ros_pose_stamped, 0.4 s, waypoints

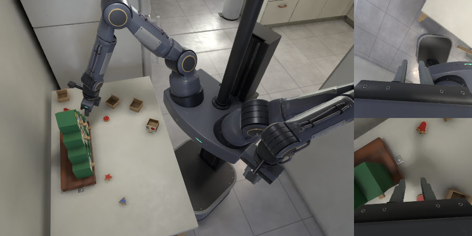R 439 -420 81, 19 -22 -96, -76 -65 0, 34. L 236 322 295, 0 0 -100, 0 -100 0, 25. Base. Camera 661 361 1012, -45 -41 -80, -73 68 7
right_pose: {position: {x: 0.4392, y: -0.4199, z: 0.0814}, orientation: {x: 0.898, y: -0.414, z: 0.135, w: 0.063}}
right_gripper: {position: 0.0338}
left_pose: {position: {x: 0.2355, y: 0.3223, z: 0.2948}, orientation: {x: 1.000, y: 0.002, z: 0.002, w: 0.001}}
left_gripper: {position: 0.0248}
base: {forward: 0.0000, left: 0.0000, turn_left: 0.000}

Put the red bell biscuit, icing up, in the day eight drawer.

right_pose: {position: {x: 0.4927, y: -0.5347, z: 0.0783}, orientation: {x: 0.807, y: -0.590, z: 0.027, w: 0.020}}
left_pose: {position: {x: 0.2359, y: 0.3221, z: 0.2948}, orientation: {x: 1.000, y: 0.002, z: 0.002, w: 0.001}}
